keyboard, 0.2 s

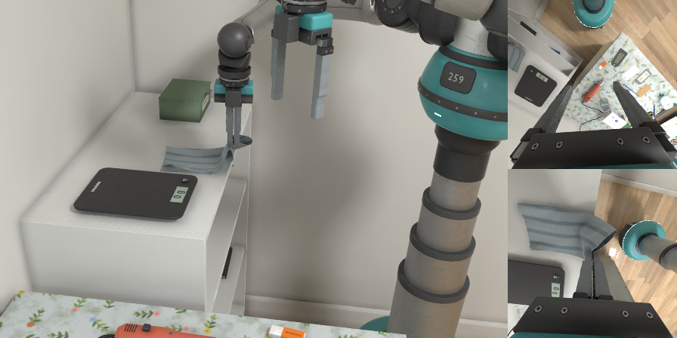R -26 550 1130, 1 100 2, 100 -1 -3, 2. L 76 320 802, 0 100 0, 62 0 -79, 80. Camera 881, 2 48 88, 100 -4 0

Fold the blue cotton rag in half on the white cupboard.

R> a30 r10 w1 l2 x2
